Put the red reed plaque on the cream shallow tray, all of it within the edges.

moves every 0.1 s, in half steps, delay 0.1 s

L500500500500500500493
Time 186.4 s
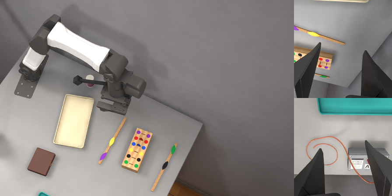C564 R449886300498600502526499596075 L480880424498600499526501597075

L516506490500500496500
L541514471498500488479
L570522448497500480500
L602532423493502470483
L625540400493506464500
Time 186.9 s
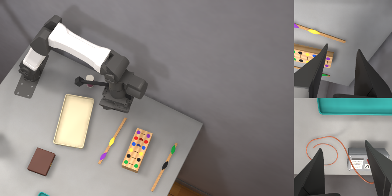C564 R449886300498600502526499596075 L485881421503600498526501596035

L637546390491506460486
L641546390491510458500
L639546394491512456500
L615544412493512462500
L584536437495512466500
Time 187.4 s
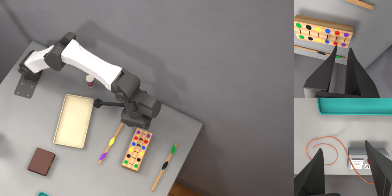C564 R449886300498600502526499596075 L506888403522597491532501595021

L551528462
L527524483502506486497
L516520492502504492497
hold
hold
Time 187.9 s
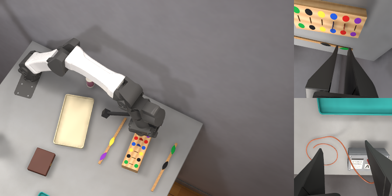C564 R449886300498600502526499596075 L511891399531594488534501594018

hold
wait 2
L500512500
L496522500506498504500
L492536498508492510500
L492550498510490514500
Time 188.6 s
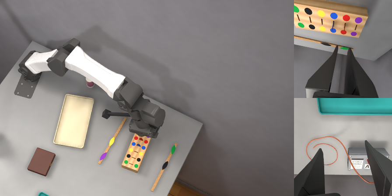C564 R449886300498600502526499596075 L512891399531594488534501594018

L490566498510488516500
L494570494
L496564494506492508500
L500548492502494502500
L502536492
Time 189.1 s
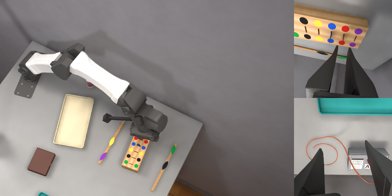C564 R449886300498600502526499596075 L511898399526596492530500595018

L502534492
L502524494502498498500
hold
hold
L502522494502498498495
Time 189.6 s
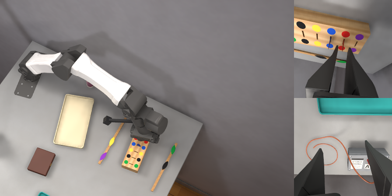C564 R449886300498600502526499596075 L512901398526596492529500596018

L502528494
L500528494
hold
L500520494
L500518494502498498487
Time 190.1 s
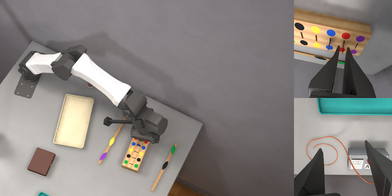C564 R449886300498600502526499596075 L512903398527596492529500596013

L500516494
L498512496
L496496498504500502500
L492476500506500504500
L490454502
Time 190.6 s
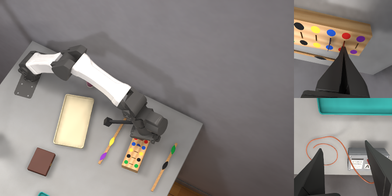C564 R449886300498600502526499596075 L512903398526596492529500596000

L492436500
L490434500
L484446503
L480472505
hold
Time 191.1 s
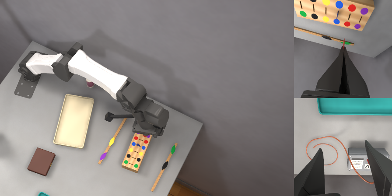C564 R449886300498600502526499596075 L514888397530595490529501596000

hold
hold
L482496503508500498500
L476472501506504486500
L446460510513506480500
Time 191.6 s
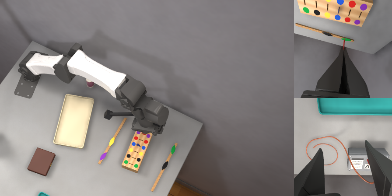C564 R449886300498600502526499596075 L511890399526596494529498596000

L416448517519508473500
L404442515525512463500
L396458517529512459500
L391486525537510463500
L385510540543510467500
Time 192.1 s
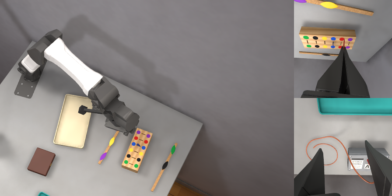C564 R449886300498600502526499596075 L490885403535593506537481591000

L384516554549508472500
L380512564551508474500
L378502566551510472500
L376500566553510470500
L378512566557510472500
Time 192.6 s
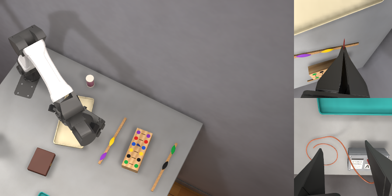C564 R449886300498600502526499596075 L466891410546585527543452577000

L390528559557510472500
L415548545545506473500
L443568532535504473500
L469576523527502477500
L487566516519500479500
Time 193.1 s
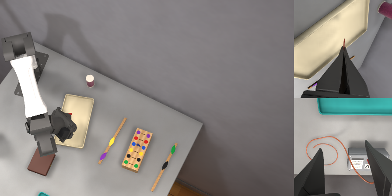C564 R449886300498600502526499596075 L449900417558570542542430558000

L500542508509500484500
hold
hold
hold
hold
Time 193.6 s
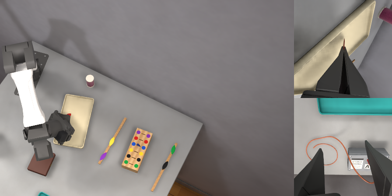C564 R449886300498600502526499596075 L448905420560565547539425554000

L507506482
R500500500 L500500500500500500500
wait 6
L498504504
L498510504
L498514504
L498520504
L496524504
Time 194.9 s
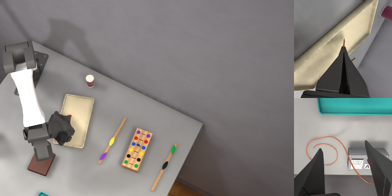C564 R449886300498600502526499596075 L448905420560565546539425554000

L496528504
hold
L500500502500500500500
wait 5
L498500502502500502514
hold
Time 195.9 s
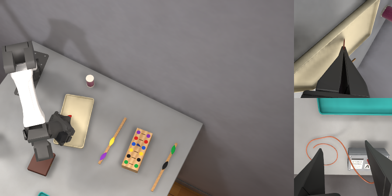C564 R449886300498600502526499596075 L448906420560565546539426554014

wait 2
L492500502
L480496499506498506500
L470490493504496510504
L463474481498496510500
L465458469488496512516
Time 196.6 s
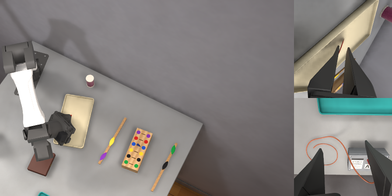C564 R449886300498600502526499596075 L447905420559565547539425554018

L473438469478500515500
L479418475471500519515
L485402480463502521500
L489396482461504521506
L490412488467504521500
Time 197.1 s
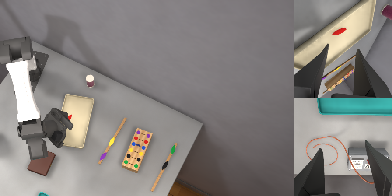C564 R449886300498600502526499596075 L444895415555575538544436563055

L492436496477504519500
L492462500
hold
hold
hold
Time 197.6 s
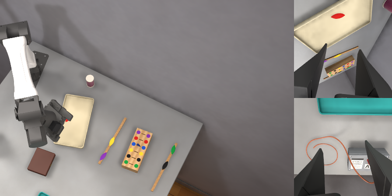C564 R449886300498600502526499596075 L443887414550582528549447569055

hold
hold
hold
hold
hold
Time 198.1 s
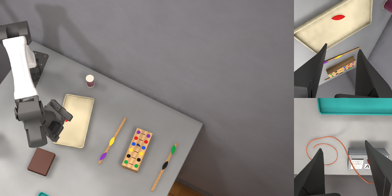C564 R449886300498600502526499596075 L443887414549582528550447569055

hold
hold
hold
hold
hold
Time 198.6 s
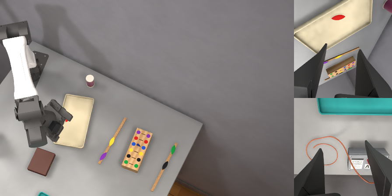C564 R449886300498600502526499596075 L443887414549582528550447569055

done
